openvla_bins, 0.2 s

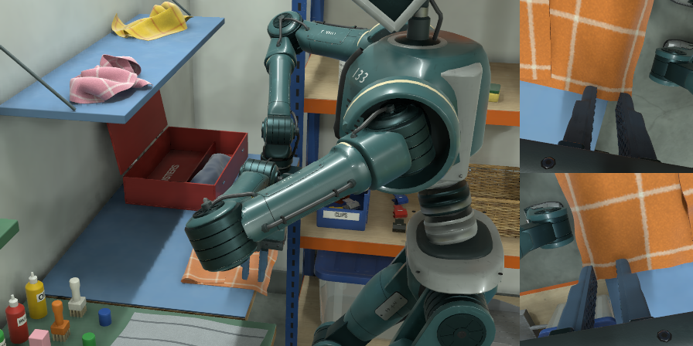R 30 98 1608, -4 90 43, -98 -11 14, 20. L -12 195 1398, -5 90 43, 98 13 -14, 20. Base. Camera 799, 0 -91 -42

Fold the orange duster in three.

128 128 128 128 128 128 47 128 128 128 128 128 128 46 97 128 129
